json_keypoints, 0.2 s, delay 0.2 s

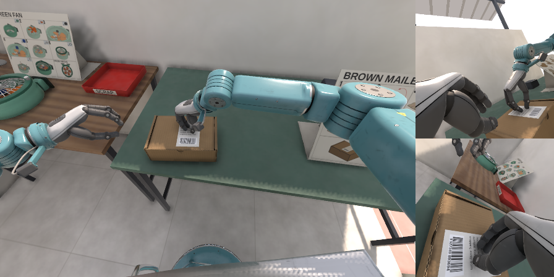R 533 26 90, 0 0 -100, 67 75 1, 12, tips 14 32 124, 21 58 124, 4 60 125. L 486 226 169, 19 -73 -66, -62 43 -66, 19, tips 15 -30 124, 21 -64 125, 4 -64 125. Base. Camera 165 -7 511, 60 -5 -80, -9 -100 0
{"right": {"points": [532.9, 25.5, 210.1, 522.6, 14.0, 90.0, 544.0, 37.9, 90.2], "thumb": [14.2, 32.0, 123.8], "index": [20.9, 58.2, 124.3], "middle": [3.8, 60.0, 124.5]}, "left": {"points": [463.0, 313.4, 247.5, 473.5, 234.0, 156.0, 497.8, 217.3, 181.7], "thumb": [15.1, -29.6, 124.1], "index": [20.7, -64.0, 125.3], "middle": [4.4, -63.5, 125.3]}, "base": [0.0, 0.0, 0.000]}

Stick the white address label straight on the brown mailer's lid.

{"right": {"points": [533.2, 24.9, 198.6, 522.7, 13.5, 78.6, 543.4, 36.7, 78.6], "thumb": [15.2, 35.1, 123.6], "index": [20.9, 60.2, 125.3], "middle": [3.8, 61.1, 124.6]}, "left": {"points": [465.5, 313.9, 245.4, 475.7, 234.6, 153.8, 500.3, 217.6, 179.8], "thumb": [15.5, -29.0, 124.2], "middle": [4.5, -63.6, 125.3]}, "base": [0.1, 0.0, 0.000]}
